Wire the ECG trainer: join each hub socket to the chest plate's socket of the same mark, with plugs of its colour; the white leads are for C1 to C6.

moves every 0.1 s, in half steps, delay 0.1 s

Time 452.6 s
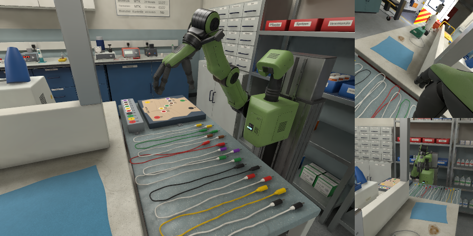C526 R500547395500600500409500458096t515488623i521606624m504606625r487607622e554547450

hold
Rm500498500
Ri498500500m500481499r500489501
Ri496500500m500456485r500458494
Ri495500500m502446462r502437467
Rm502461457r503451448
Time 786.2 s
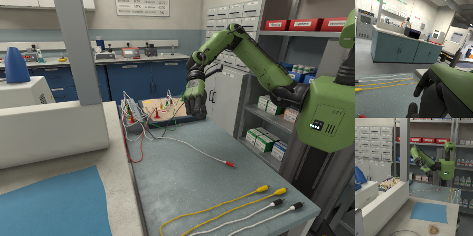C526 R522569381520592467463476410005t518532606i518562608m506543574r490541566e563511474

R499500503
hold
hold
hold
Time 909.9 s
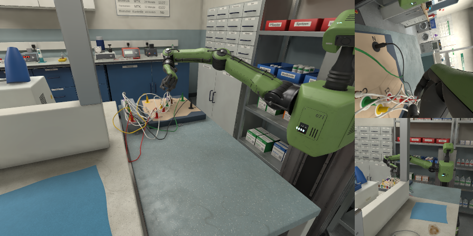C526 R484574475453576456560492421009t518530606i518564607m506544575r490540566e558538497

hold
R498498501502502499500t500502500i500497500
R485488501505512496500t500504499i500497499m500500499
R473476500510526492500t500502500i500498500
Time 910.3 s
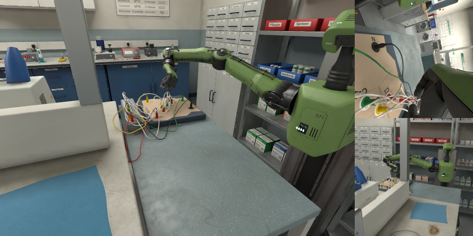C526 R484574475453577457559492420008t518530606i518563608m506544575r490540566e558538497

R463472497511532490500t501504498i501496498m500500499r500500499
R458474495510536492500t500500501i500500501m500500501r499500500
R453478492511536494500t500502499i500497499m500500499r500500499
R452482488509536495500t499498501i499502501m500500501r500500501
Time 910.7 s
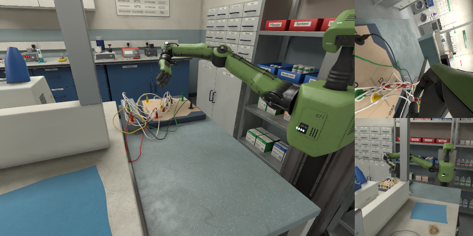C526 R476569475450583475538495408003t518534606i518561607m506544574r490540566e556534493

R451486485507538496500
R450490483506538498500t500498501m500500501
R448492483506538498500
R446494484506538498500
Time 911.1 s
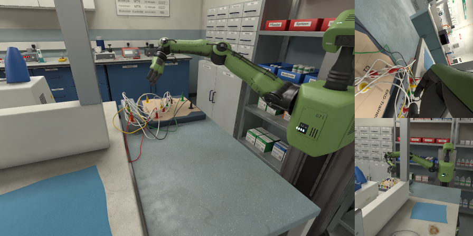C526 R467566473448585491515499401005t517532606i518562608m506544574r490540566e554530487

R446498484504538501500
R446502482501536504500
R444506483499538504500
R444508483499538504500
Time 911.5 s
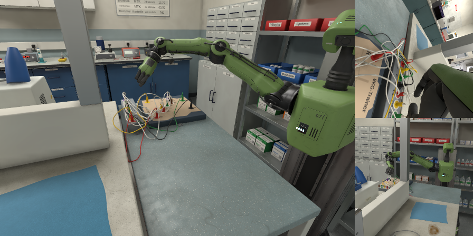C526 R454566470448585510484502401006t518532606i518562608m506544574r490540566e551528481

R444514484498536507500
R445522486497536509500
R451534491493536511500
R456542493491534511500
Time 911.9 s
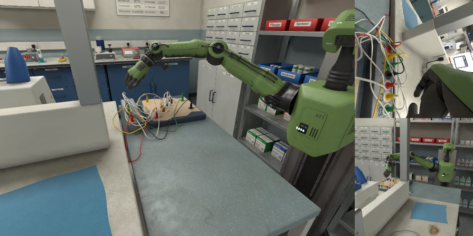C526 R443570468449583522458499409006t518532606i518562608m506544574r490540566e547528474

R470546499492524509500
R484544501496514506500
R494528502499506504500e499506504
R498510501501502502500
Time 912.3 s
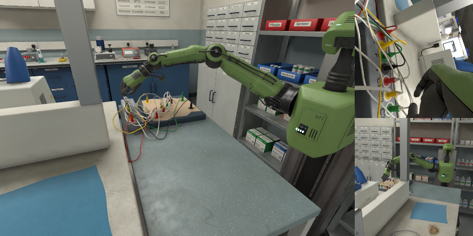C526 R437580468449582527445492417006t518532606i518562608m506544574r490540566e545531473

hold
hold
R495512504500504500500
R488522508500508500500
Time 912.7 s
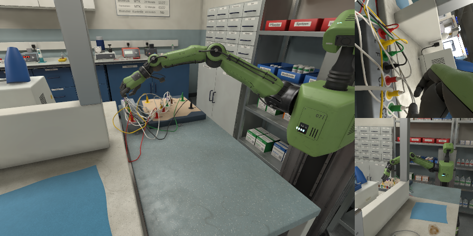C526 R437580468448581527444492418006t518532606i518562608m506544574r490540566e545531474

R486528509501510502500
R486526509501510502500
R488522508501510502500i500499500
R490518508501508502500
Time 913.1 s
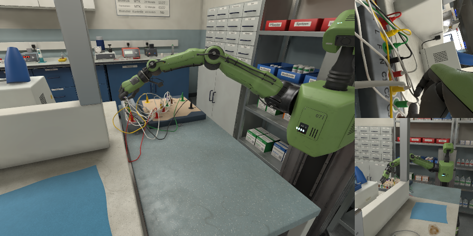C526 R434585470450581532438492422006t518532606i518563608m506544574r490540566e543533472

R495510504
hold
R500502500
hold
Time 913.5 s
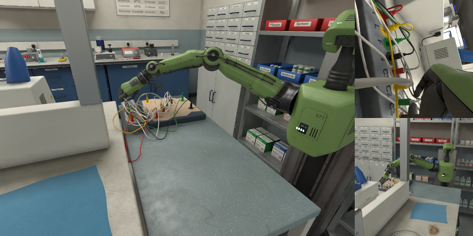C526 R433587470450580533436492424006t518532607i518562607m506544574r490540566e542535472

hold
Ri500500501
Rt500502500i500499501
Rt500505500i501495500
hold
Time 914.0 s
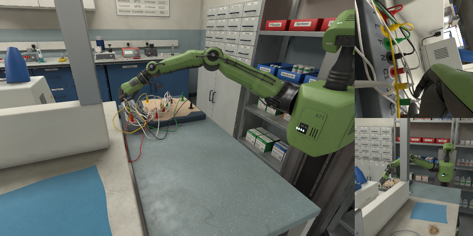C526 R433587470450580533436492424004t518533607i518561608m506544574r490540566e542535472

Ri501495500
Rt500502500i500495500
Rt500497500i500495500
Ri501494499
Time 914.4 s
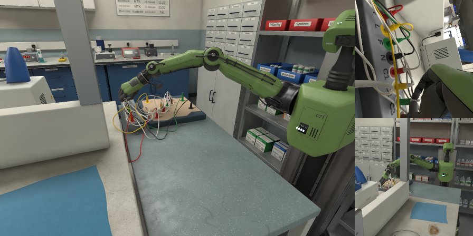C526 R433587470450580533436492424000t518536607i519555608m506544574r490540566e542535472

Rt500500499i500498499
Rt500507497i501494496m500500498r500500498
Rt500506498i500497498m500500497r500500497
Ri501496498m500500497r500500497
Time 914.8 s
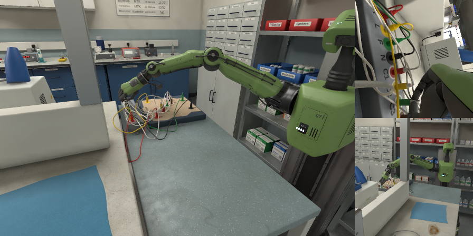C526 R433587470450580533436492424000t517535606i519553608m506544573r490540565e542535471

Rt501506497i501495497m500500497r500500497
Rt501507497i501494497m500500497r500501498
Ri501493496r500501498
Rt501508496m500500498r500501498
hold
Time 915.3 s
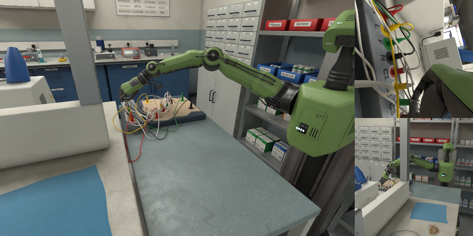C526 R433587470450580533436492424000t517535606i519553608m507544569r490541561e542535472

Rt501509495i502491495m500500498
hold
R500504500t501511495i502490494r500500499
R499510503499502498500
R499516503t501512494i502489493m500501498r500501498
R500522500499502498500
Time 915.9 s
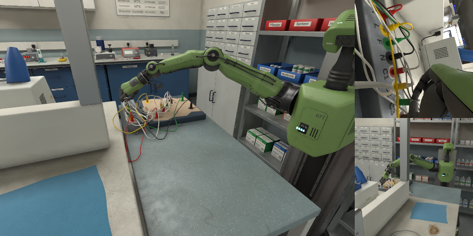C526 R433587471451580534435492424000t518536607i520553608m507544567r490542559e542535471

R501524502t502513493i503488492r500501498
hold
R499520503501500497500t502514492i503486491m500500499
hold
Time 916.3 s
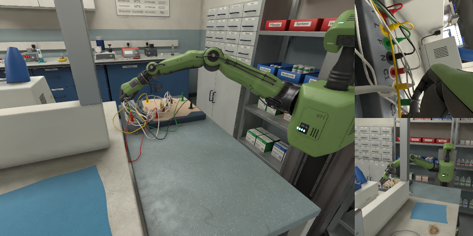C526 R433587470451580534435491425000t517536606i519554608m507545565r490543557e541535471

Rt502515492m500500498r500500499
R499512503t502512494i502489493m500500501r500500501
R501502502499498498500t501503497i500499497m500500502r500498504
R500500500t500495500i498509500m500499509r500497507
R500498500500498500500t500493501i498511500m499499509r500498507
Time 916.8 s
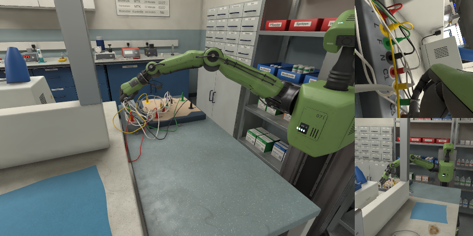C526 R433587470451580533435492424000t518536606i520554608m507545565r490542558e541535471

R505488496500498500500t500491502i498512501r500500505
R510480492496494499500t500496501i499508501
R515470489494492500500t500499500m500500501
R517456486494490500500i500499500
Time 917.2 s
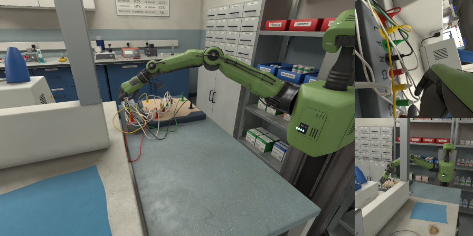C526 R434586470451581531437491423012t517528607i517567608m506544574r490540565e542534472

R518444486497486497500i500497500
R518436486501484496500
R517440486503484497500
R513448489504486499500
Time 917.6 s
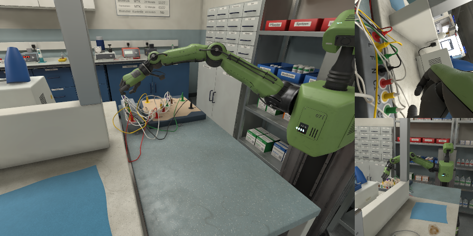C526 R438575467449583525444490418011t517528607i517566608m506544574r490541566e545529473

R508466493
R503484497
R500496500500500500500
hold
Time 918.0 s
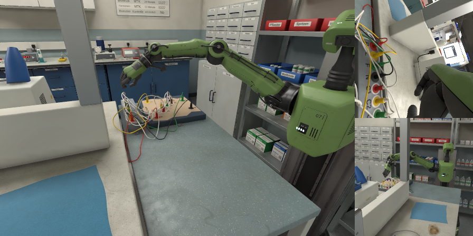C526 R439567465448582523450492414011t517528607i517565608m506544574r490541566e546527472

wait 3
R502502499
hold
hold
R520492517495494497500t500498500i500502500
